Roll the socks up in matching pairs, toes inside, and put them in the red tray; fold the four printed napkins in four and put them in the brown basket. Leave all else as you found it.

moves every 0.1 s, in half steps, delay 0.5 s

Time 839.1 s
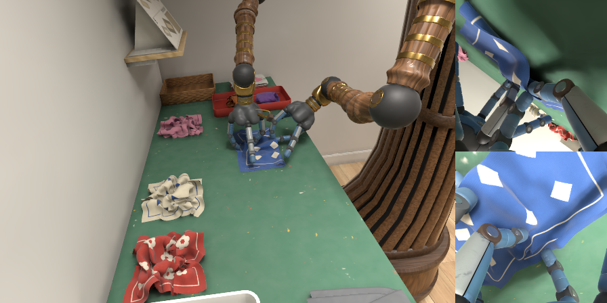C531 R503654514498600500400498492039t500480679i646500657m500538684r354500657e525523597 L530650514424564494564577505000t500508677i646500657m499491672r354500657e590580418

Rm500495500
Rm500494500
hold
Rm501493499
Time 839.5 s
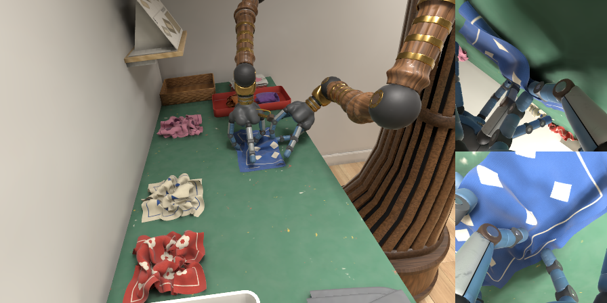C531 R503654514496600499400496492039t500480679i646500657m500538685r354500657e525523597 L530650514424564494564577505000t500508677i646500657m500491672r354500657e590580418

Rm501492499
hold
Rm501491498
Rm501491498
Rm501490498
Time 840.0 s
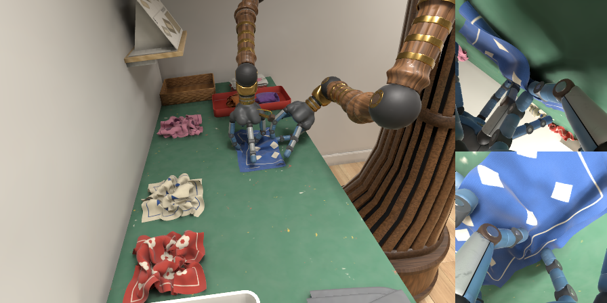C531 R503653514495600500401495492037t500480679i646500657m499537686r354500657e525522597 L530650514424564494564577505000t500508677i646500657m500491672r354500657e590580418

hold
hold
Rm501490497
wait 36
Rm500505500
hold
Rm501505499
Rm501505499
Rm501505499
Rm501505499
Rm500505499
Rm500505499
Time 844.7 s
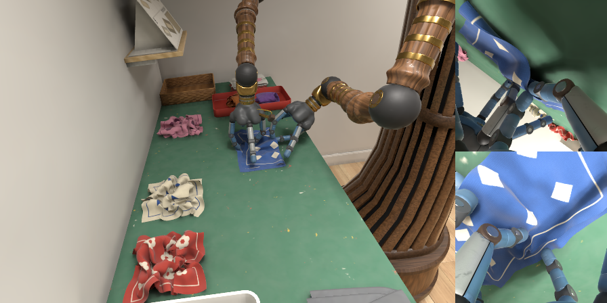C531 R503654514495600500400495491041t500480679i646500657m499540685r354500657e525523597 L530650514424564494564577505000t500508677i646500657m500491672r354500657e590580418

Rm500505499
Rm500504499
Rm500502498
Rm500500498
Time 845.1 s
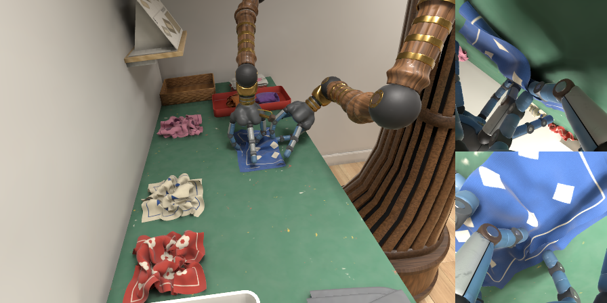C531 R503654514496600500400496491043t500480679i646500657m500543683r354500657e525523597 L530650514424564494564577505000t500508677i646500657m500491672r354500657e590580418

hold
hold
hold
R502502502500500504500
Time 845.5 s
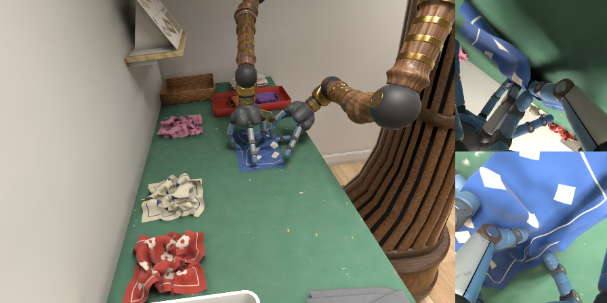C531 R504655514497600500400497491044t500481678i646500657m500545680r354500657e525523596 L530650514424564494564577505000t500508677i646500657m500491672r354500657e590580418

R504502502498500506500
hold
hold
hold
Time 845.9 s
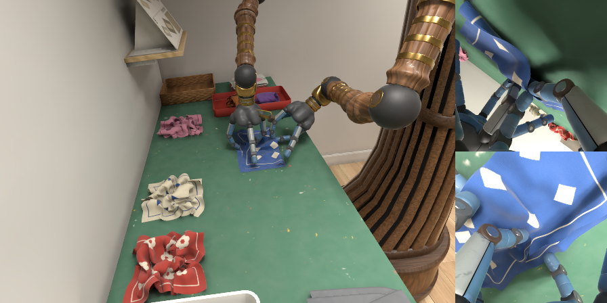C531 R504655514497600500400497491044t500481678i646500657m500544679r354500657e525523596 L530650514424564494564577505000t500508677i646500657m500491672r354500657e590580418

hold
hold
Rm500495501
hold
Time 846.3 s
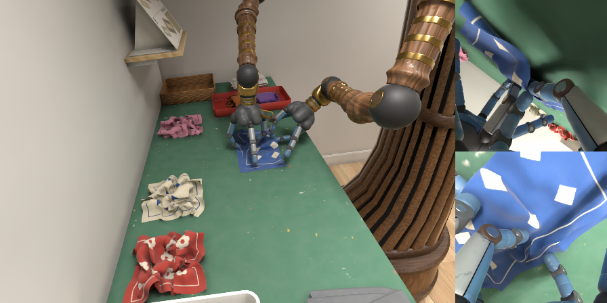C531 R504655514495600499400495491043t500482678i646500657m500544679r354500657e526523597 L530650514424564494564577505000t500508677i646500657m500491672r354500657e590580418

Rm500495501
Rm500495501
Rm500495501
Rm500495501
Rm500494500
Rm500493500
Rm500492499
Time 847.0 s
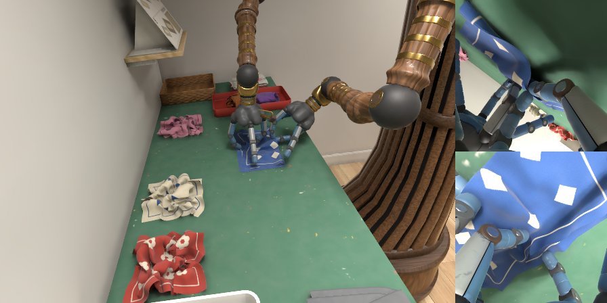C531 R504655514495600499400495491038t500482678i646500657m500539680r354500657e526523597 L530650514424564494564577505000t500508677i646500657m500491672r354500657e590580418

Rm500491498
Rm500491497
Rm500492497
Rm500495499
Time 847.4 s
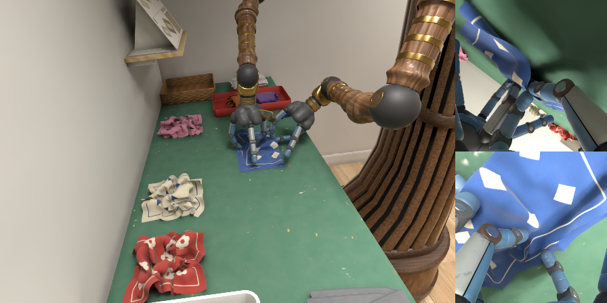C531 R504655514495600499401495491036t500480679i646500657m500536682r354500657e525523597 L530650514424564494564577505000t500508677i646500657m500491672r354500657e590580418

hold
hold
R502498502
R502494502
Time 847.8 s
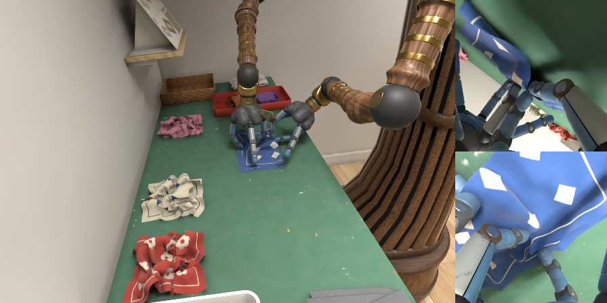C531 R504655514495600499401495491026t500482678i646500657m500527679r354500657e525523597 L530650514424564494564577505000t500508677i646500657m500491672r354500657e590580418

hold
hold
hold
Rt500495501m500505500
Rt500495500
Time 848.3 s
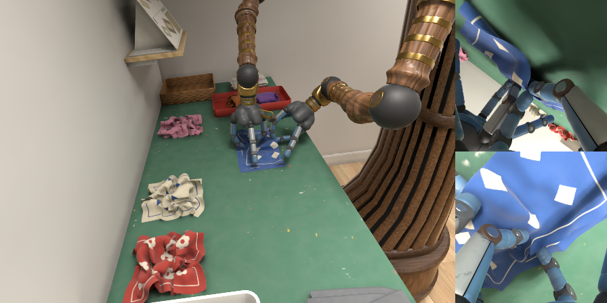C531 R504655514495600499400495491024t500481678i646500657m500525679r354500657e525523597 L530650514424564494564577505000t500508677i646500657m500491672r354500657e590580418

Rm500505500
Rm500505500
Rm500505499
Rm500505499
Rm500506500
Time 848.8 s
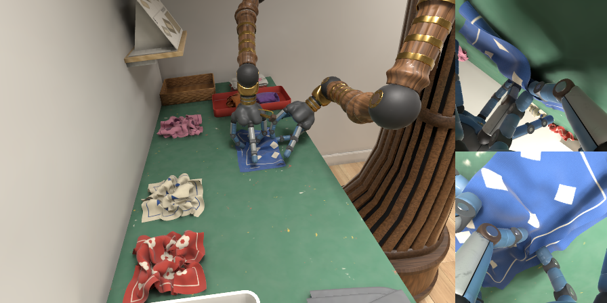C531 R504654514495600499400495491032t500477679i646500657m500528679r354500657e525523597 L530650514424564494564577505000t500508677i646500657m500491672r354500657e590580418

hold
hold
hold
hold
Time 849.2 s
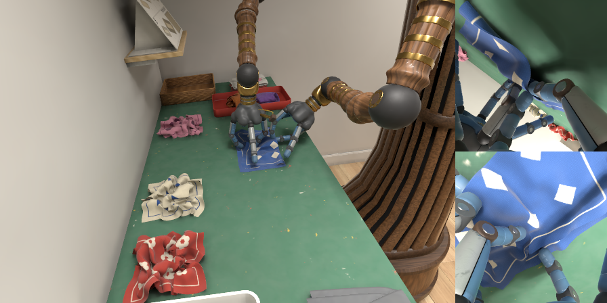C531 R504654514495600499400495491038t500476679i646500657m500533678r354500657e525523597 L530650514424564494564577505000t500508677i646500657m500491672r354500657e590580418

hold
R498500500502500498500
R494502498502500496500
R492502498500502494500
R492502500500500494500
R494502500500500496500
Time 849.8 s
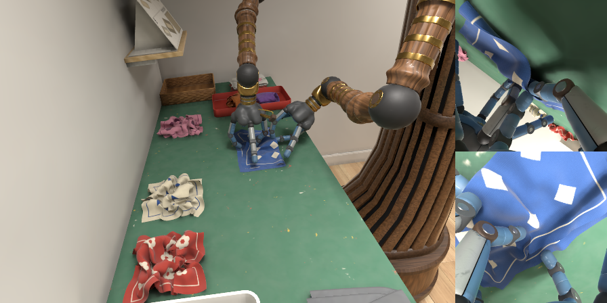C531 R504654514495600499400495491042t500476679i646500657m500537679r354500657e525523597 L530650514424564494564577505000t500508677i646500657m500491672r354500657e590580418

hold
hold
R502500500
Rm500495501
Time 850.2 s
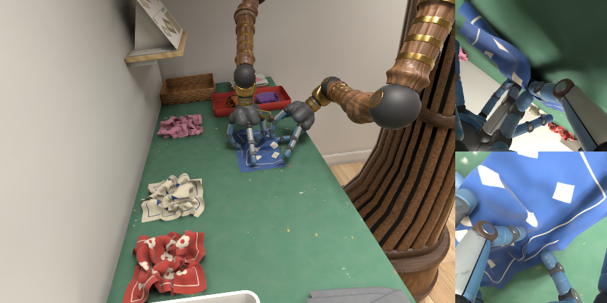C531 R502655514499600500400499492043t500475679i646500657m500537679r354500657e526524596 L530650514424564494564577505000t500508677i646500657m500491672r354500657e590580418

hold
hold
Rm500495500
Rm500495500
hold
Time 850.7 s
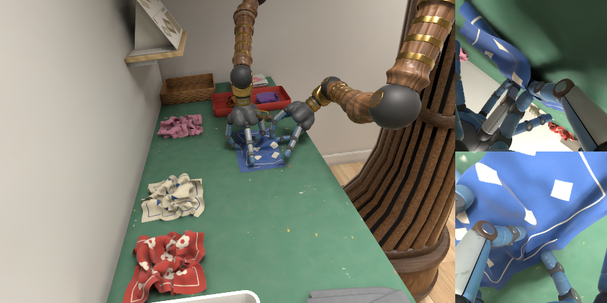C531 R502655514500600500400500492043t500475679i646500657m500537679r354500657e526524596 L530650514424564494564577505000t500508677i646500657m500491672r354500657e590580418

Rm500495500
Rm501495500
hold
Rm500495500
hold
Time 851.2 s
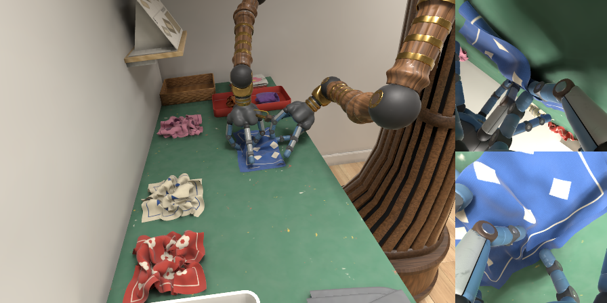C531 R501654514499600500400499492039t500475679i646500657m499534681r354500657e526524596 L530650514424564494564577505000t500508677i646500657m500491672r354500657e590580418

Rm500495500
hold
Rm501495500
hold
hold
Rm500495500
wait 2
Rm501490498
hold
R508508502m501489498
Rm501488497
Rm500488497
